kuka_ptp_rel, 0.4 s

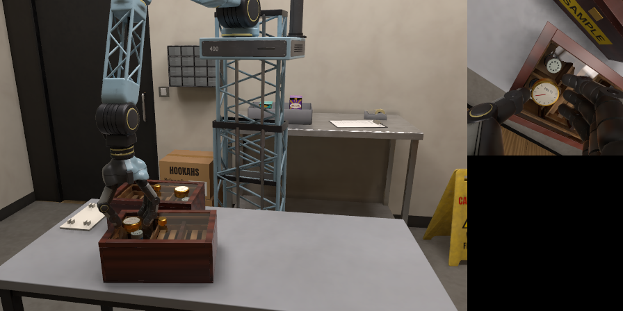R joints 12 73 8 86 -16 23 -134, 744 -69 941, -2 2 -100, -75 66 3, 56, tips 0 -37 175, 30 36 177, 0 42 178, -30 36 177. Torso joints 889. Base. Camera 1521 529 1394, -90 -34 -28, -35 94 0

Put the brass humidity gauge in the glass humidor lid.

PTP_REL {A1 0.21, A2 -0.58, A3 0.14, A4 0.22, A5 -0.05, A6 0.37, A7 -0.09}
GRIP(68.5)
SET_thumb({thumb_x 0.0, thumb_y -6.0, thumb_z 0.5})
SET_middle({middle_x 0.0, middle_y -2.8, middle_z -0.8})
